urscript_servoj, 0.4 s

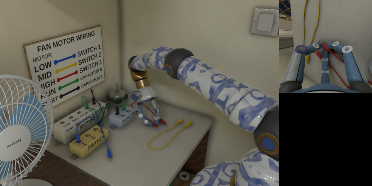R joints 22 74 -14 42 11 100 -6, 503 -228 17, -51 25 -82, 74 -36 -57, 16, tips 0 -18 147, 14 6 146, -13 6 146. Torso joints 525. Base. Camera 74 531 586, 49 -75 -45, -83 -55 0
servoj([0.3882, 1.2907, -0.2395, 0.7269, 0.1914, 1.7490, -0.1018])
rq_move(227)
set_thumb([0.000, -0.018, 0.147])
set_index([0.014, 0.006, 0.146])
set_middle([-0.013, 0.006, 0.146])
set_torso([0.525])
set_base([0.000, 0.000, 0.0000])

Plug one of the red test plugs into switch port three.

servoj([0.3877, 1.2920, -0.2396, 0.7338, 0.1911, 1.7431, -0.1020])
rq_move(255)
set_thumb([0.000, -0.019, 0.147])
set_index([-0.004, 0.001, 0.136])
set_middle([0.004, 0.000, 0.136])
set_base([0.000, 0.000, -0.0001])
